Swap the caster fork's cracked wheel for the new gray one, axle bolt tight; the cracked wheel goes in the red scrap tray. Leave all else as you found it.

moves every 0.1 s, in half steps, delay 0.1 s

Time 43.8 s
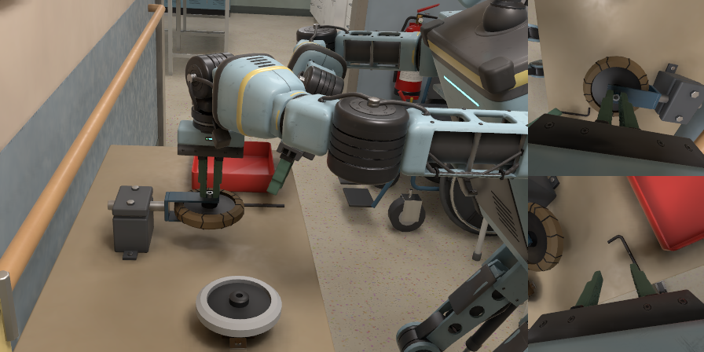C525 R513632511464592484520524595050e535579597 L484622482500600500401500486012e539570428

R499492481477520522500 L501502497500388500500
R500492483476518521500 L501502497500386500500
R501492482476518521500 L502502499500388500500e503498497
R502492484474518521500 L502502499500388500500
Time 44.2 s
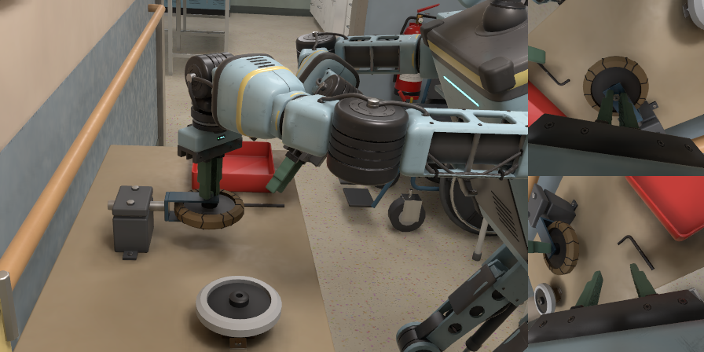C525 R513631507447581476528543586050e536584597 L484622482500600500444500417012e539570428

R504492483474516521500 L502502499501388502500
R505492485474516521500 L502502499501388502500e499500498
R504492483474514521500 L502502499502388499500
R501492482471512520500 L502502499502388499500
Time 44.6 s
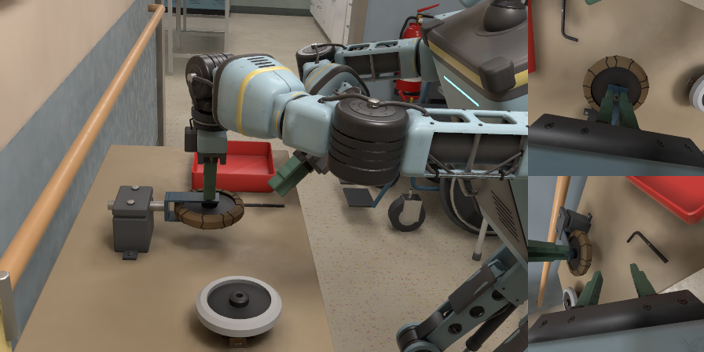C525 R514629503432567470530563572050e537591596 L484622482499600499522500403012e539570428

R498490484469512519500 L503502501502388499500e500500500
R496490484469512519500 L501502502500388500500
R496492484471512520500e510534492 L501502502501388502500
R493492483471510520500e509534490 L501502502501396502500
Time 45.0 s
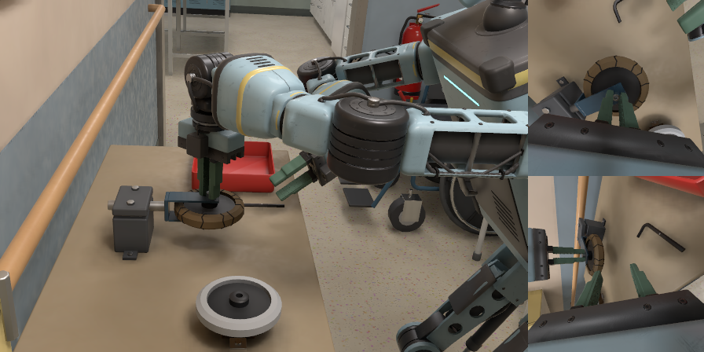C525 R514627500420549464526581553050e539600595 L484622482500600500587499451012e539570428

R491490484469508519500e512536493 L501502502503434501500
R491492484468508517500e515536494 L501502502502474499500
R491492484467506520500e517534493
R491490484467504520500e517534493
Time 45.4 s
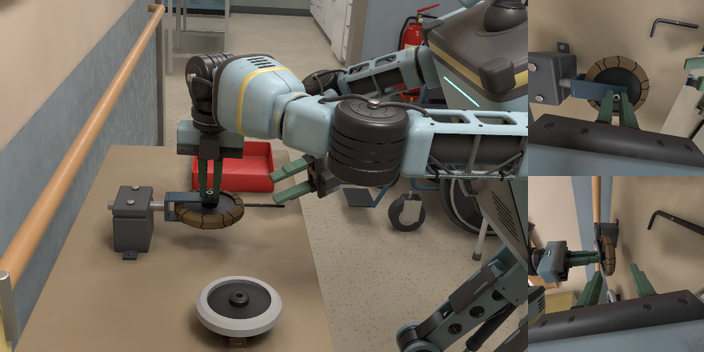C525 R512625496412529462517593532050e542607593 L484622482500600500600500499012e539570428

R491492484468502517500e515534494 L501502502500502500500
R487494484470502516500e513530490
R473508481476502514500e509524485
R461524477482500509500e505518481
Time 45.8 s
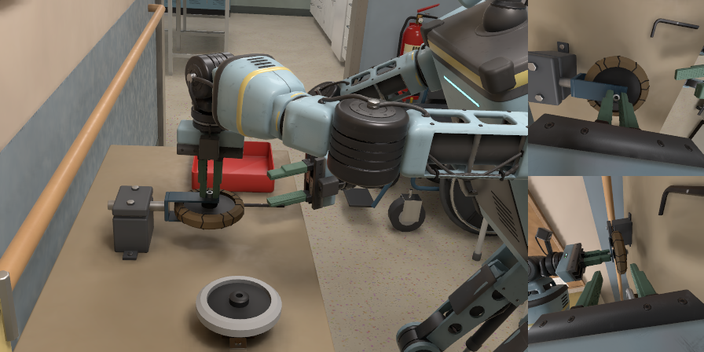C525 R510623493409508460505600508050e545614591 L484622482500600500600500499012e539570428

R462528481e501510482
R471522488
R484510493500500500500
R495504498
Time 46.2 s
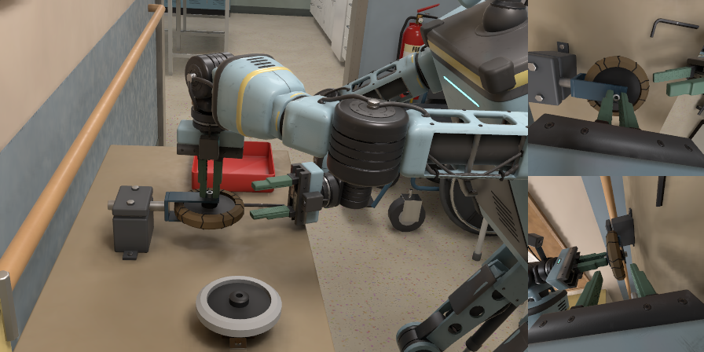C525 R502628489408500460500600500050e546617587 L484622482500600500600500499012e539570428

hold
hold
hold
L501502502500500500510
hold
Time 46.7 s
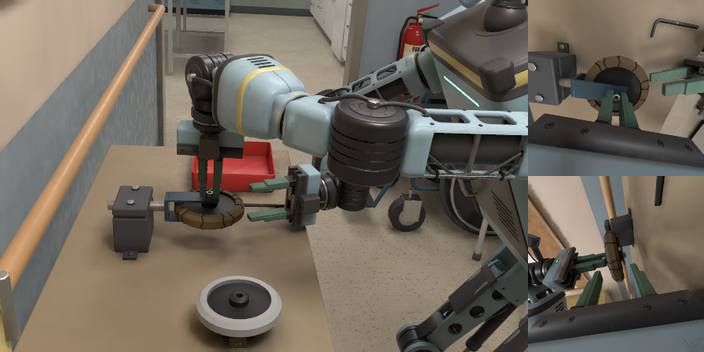C525 R502629488408500460500600500050e546617587 L484622482500600500600500499012e539570428

hold
hold
R495500498 L499500498500526500500
R484498493 L499500498500570500500
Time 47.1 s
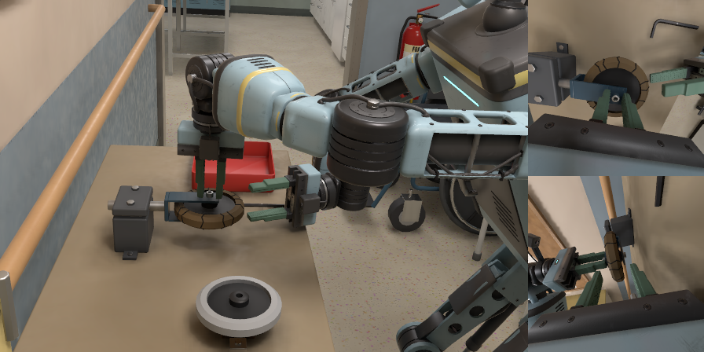C525 R502629489408500460500600500050e546617587 L484622482500600500600500499022e539570428

R474498489 L500500500499600498500e502494499
R467500487 L500500500499610498500
R466500486 L498498501500612500500
R469498487 L500502500500614500500
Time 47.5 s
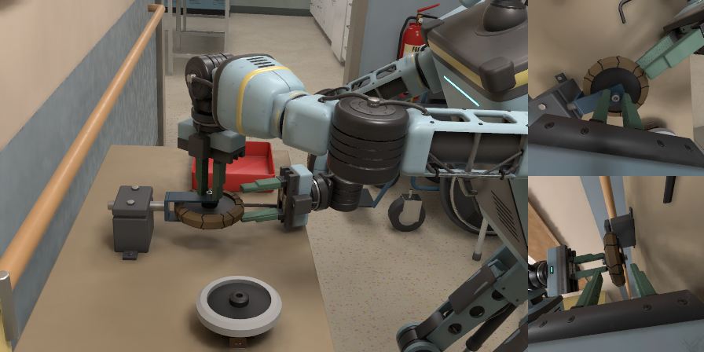C525 R497628487408500460500600500050e544616585 L484622482500600500580500440022e539570428

R479498491 L500500500500612500500e498496501
L500500500499612498500
L500498500497612499500
R500500500 L500502500498614501500
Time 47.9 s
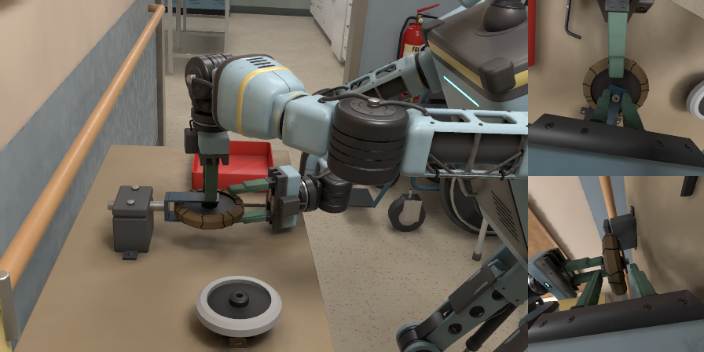C525 R492628485408500460500600500050e543615583 L484622482500600500510500400022e539570428

L500500500500612500500e498496501
L500500500499610498500
L500498500499612498500
L500502500500612500500
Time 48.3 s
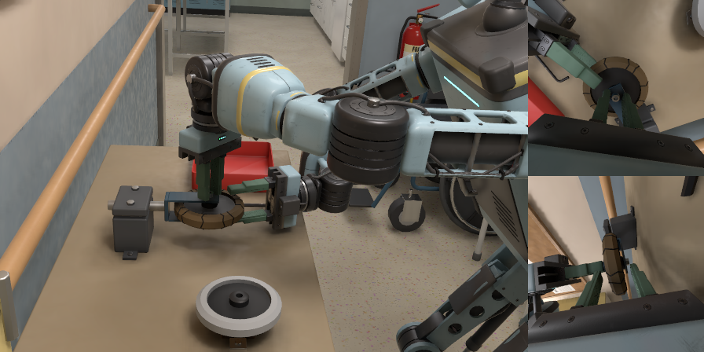C525 R492628485408500460500600500050e543615583 L484622482500600500433500426022e539570428

L500500500500612500500e501496497
L500500500500612500500
L500498500498612501500
L500502500497612499500
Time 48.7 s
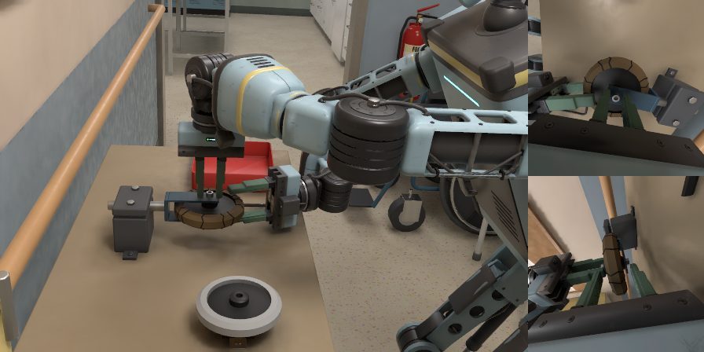C525 R492628485408500460500600500050e543615583 L484622482500600500400500500022e539570428

L500500500499612498500e502496499
L500500500500614500500
L500500500500612500500
L500502500500612500500
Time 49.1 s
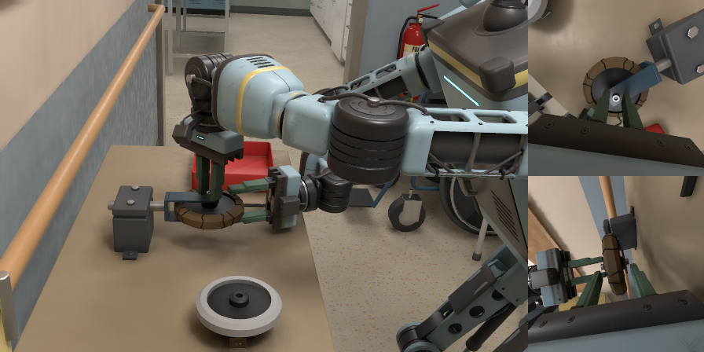C525 R492628485408501460500600500050e543615583 L484622482500600500432500573022e539570428

L500500500500612500500e498496501
L500498500498612501500
L500498500498588501500
L500502500499544498500
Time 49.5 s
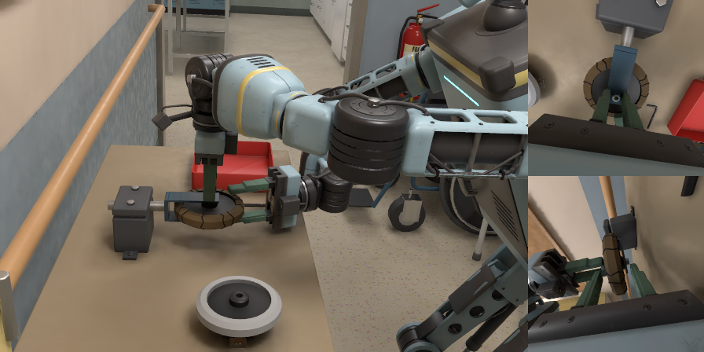C525 R492628485408500460500600500050e543615583 L484622482500600500508500600022e539570428

hold
hold
hold
L500500500500500500478
hold
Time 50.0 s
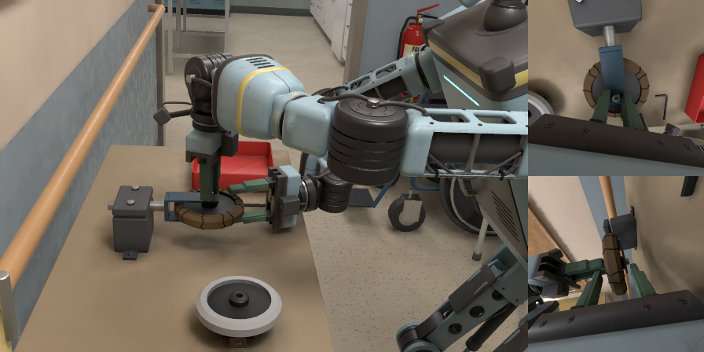C525 R492628485408500460500600500050e543615583 L484622482500600500527500596022e539570428

hold
hold
L500500500501476502500
L500500500501432502500e499496498
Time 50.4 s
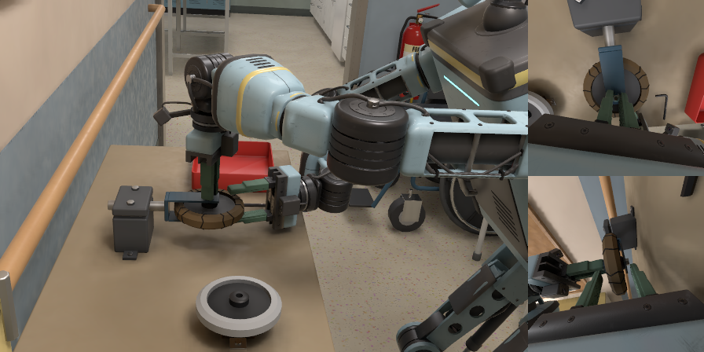C525 R492628485408501460500600500050e543615583 L484622482500600500527500596012e539570428

L500500500500400500500
L500500500500390500500
L500500500501388502500e501498497
L500500500501386502500
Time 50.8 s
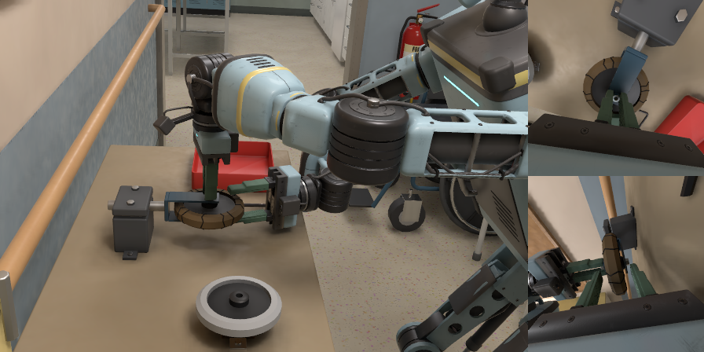C525 R492628485408501460500600500050e543615583 L484622482500600500465500594012e539570428

L500500500502386499500
L500500500502388499500e500498500
L500500500501388502500
L500500500501388502500
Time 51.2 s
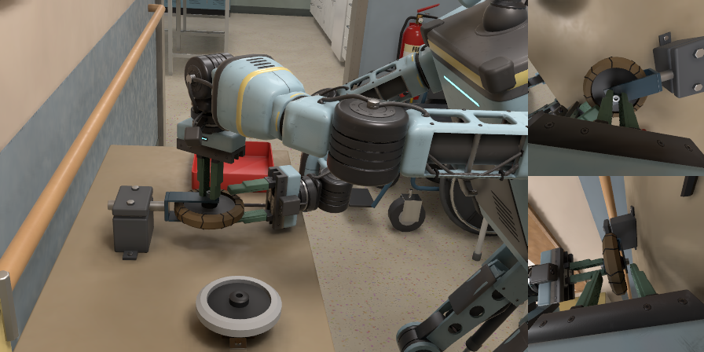C525 R492628485408501460500600500050e543615583 L484622482500600500407500537012e539570428

L500500500500388500500
L500500500500388500500e501498502
L500500500501386502500
L500500500501386502500
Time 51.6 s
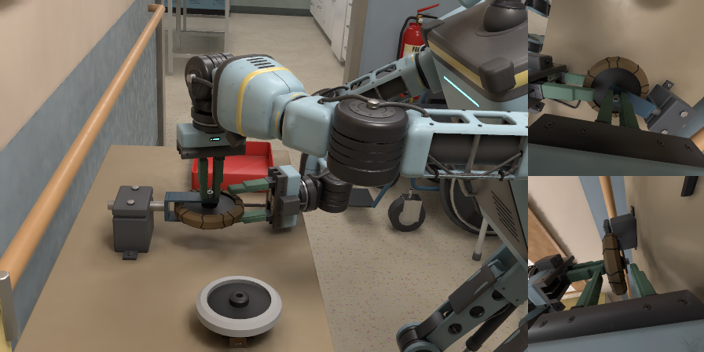C525 R492628485408500460500600500050e543615583 L484622482500600500410500457012e539570428

L500500500502388499500e500498500
L500500500502388499500
L500500500501388502500
L500500500501388502500e499498498
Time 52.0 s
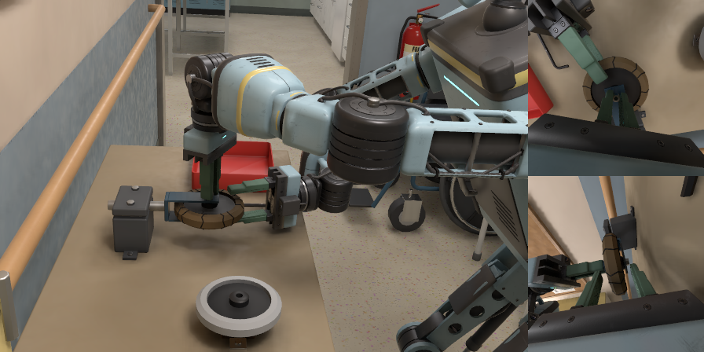C525 R492628485408500460500600500050e543615583 L484622482501600500471500404012e539570428

L500500500501390502500
L500500500500388500500
L500502500502388499500e500500500
L500502500503386501500
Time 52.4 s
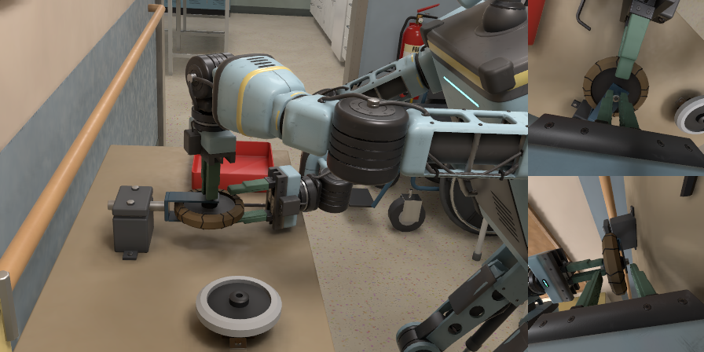C525 R492628485408500460500600500050e543615583 L484622482500600499551499414012e539570428

L500502500501388502500
L500502500500388500500
L500502500500414500500e502498499
L500502500500458500500
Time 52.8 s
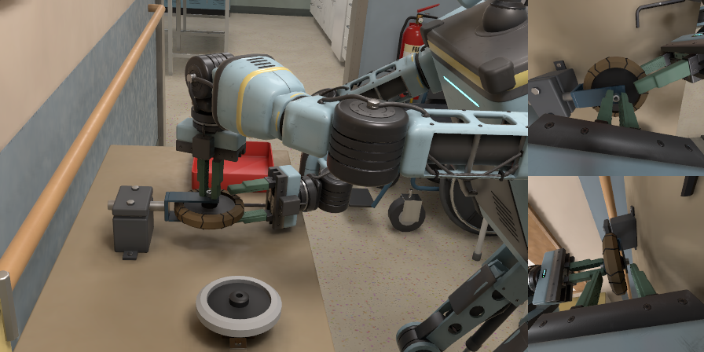C525 R492628485408500460500600500050e543615583 L484622482500600500598500480012e539571428

L500502500500488500500
hold
hold
L500502500500500500510
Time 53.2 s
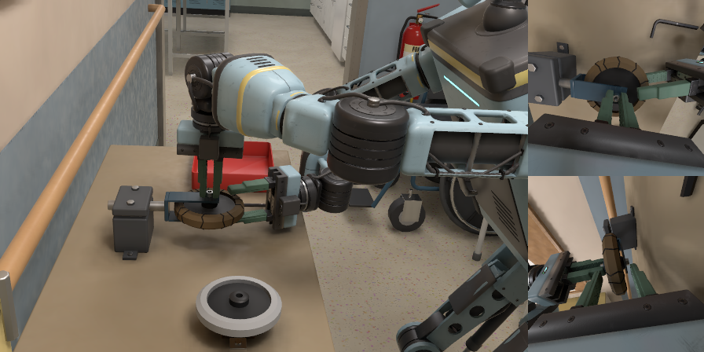C525 R492628485408501460500600500050e543615583 L484622482500600500600500499012e539570428

hold
hold
hold
L500498500500526500500
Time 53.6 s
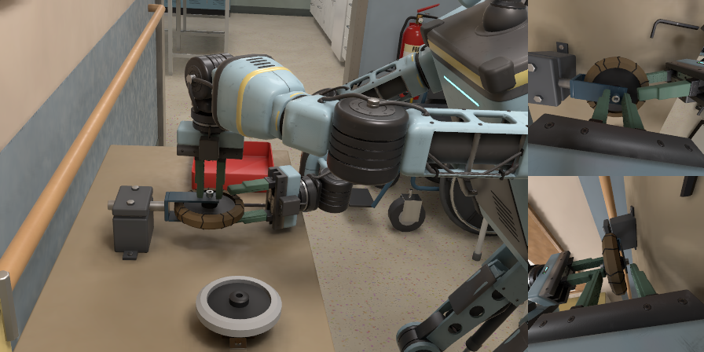C525 R492628485408501460500600500050e543615583 L484622482500600500600500500022e539570428

L500500500500570500500
L500500500500600500500
L500500500500610500500e498496501
L500498500499614498500
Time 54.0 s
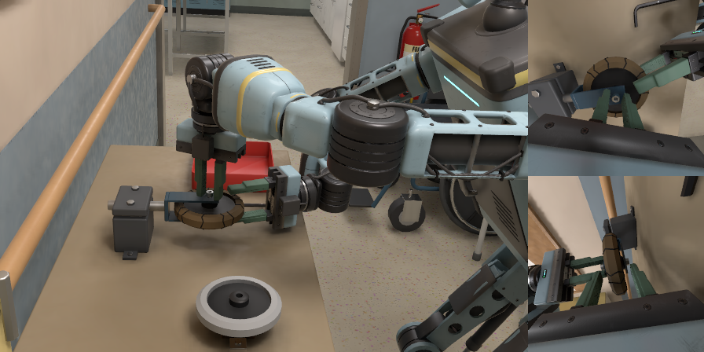C525 R492628485408500460500600500050e543615583 L484622482500600500591500458022e539571428

L500498500497612499500
L500502500500612500500
L500502500500614500500e502496495
L499500498500612500500
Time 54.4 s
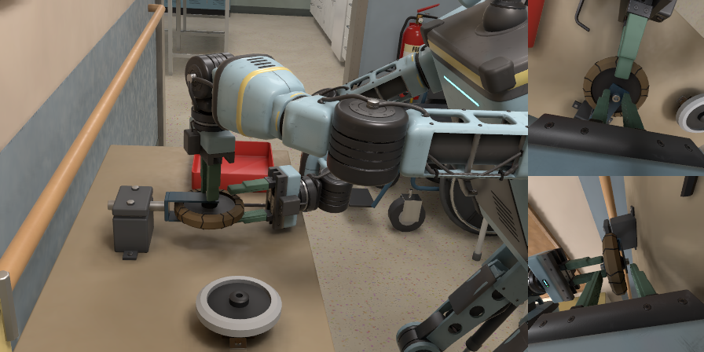C525 R492628485408500460500600500050e543615583 L484622482500600500530500404022e539571428

L500498500497612499500
L500500500497612499500
L501500502500612500500e498498501
L500500500500610500500
